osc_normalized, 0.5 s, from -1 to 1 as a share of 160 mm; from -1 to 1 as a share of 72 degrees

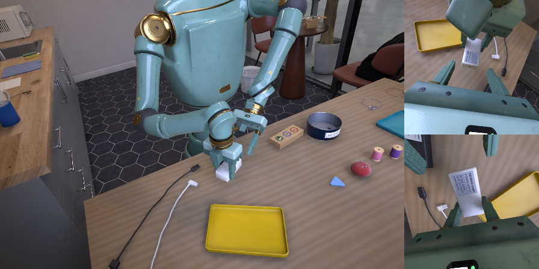R 465 -285 94, 0 1 -100, 96 28 0, 45. L 437 -198 128, 20 -72 -67, -96 -27 0, 73. Camera 913 -635 668, -68 43 -59, 60 79 -11

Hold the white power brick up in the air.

[0.000, 0.000, 0.000, 0.000, 0.000, 0.000, 0.37, 0.055, -0.166, -0.167, 0.000, 0.000, 0.000, -0.07]
